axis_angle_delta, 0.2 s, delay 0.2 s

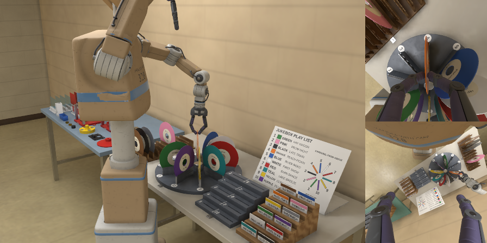R 237 57 790, 14 0 -99, 0 100 0, 126, tips 0 -74 146, 0 74 147. L 345 451 192, -6 1 -100, 100 -1 -6, 3, tips 0 10 146, 0 -9 147. Base. Camera 237 -1470 880, 1 95 -31, 100 -2 -1

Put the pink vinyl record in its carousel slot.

right position: 0.0 0.0 0.0
left position: -1.3 1.4 4.7; rotation: -0.02 -0.11 0.99 1.5; gripper: 1.7; thumb: 0.0 0.7 0.0; index: 0.0 -0.8 0.0
base: 0.0 0.0 0.0
